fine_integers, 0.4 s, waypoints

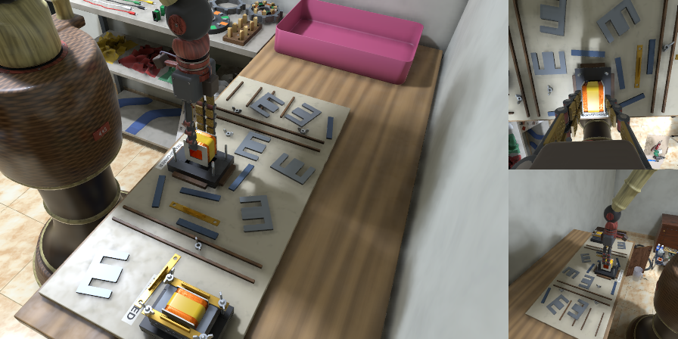R 511 7 121, 0 1 -100, 0 -100 -1, 47. Base. Camera 875 -547 692, -26 64 -72, 91 41 4
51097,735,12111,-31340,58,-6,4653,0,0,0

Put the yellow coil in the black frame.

51088,731,11653,-31345,51,-60,4024,0,0,2
